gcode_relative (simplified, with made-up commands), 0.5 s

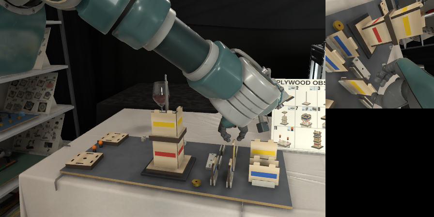R 616 -342 128, 50 0 -87, 0 100 0, 19, tips 15 30 125, 24 64 125, 6 64 125, -10 40 66, -21 39 60. Base. Camera -257 -406 498, 90 33 -29, 33 -94 -5

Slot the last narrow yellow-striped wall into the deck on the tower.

G91 G1 X0.3 Y-0.2 Z-27.4 A0.0 B0.0 C0.0 S0.3
M100 (thumb) 0.2 7.1 0.0
M100 (index) 0.1 -8.4 0.1
M100 (middle) 0.0 -7.1 0.1
